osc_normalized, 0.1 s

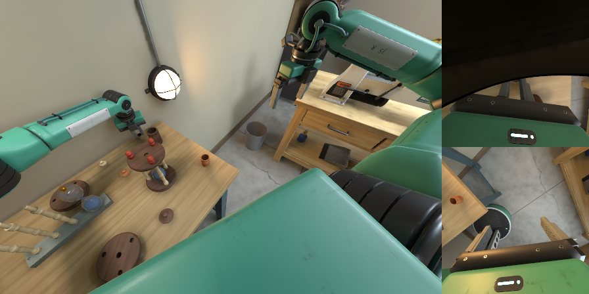R 408 -436 280, 0 0 -100, 0 -100 0, 110. L 767 92 37, 18 1 -98, 8 -100 0, 19. Base. Camera 122 -37 566, 56 -29 -78, -46 -89 0

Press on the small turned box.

[0.000, 0.000, 0.000, 0.000, 0.000, 0.000, -1.00, 0.000, 0.000, 0.000, 0.000, 0.000, 0.000, 0.52, 0.000, 0.000, 0.000]
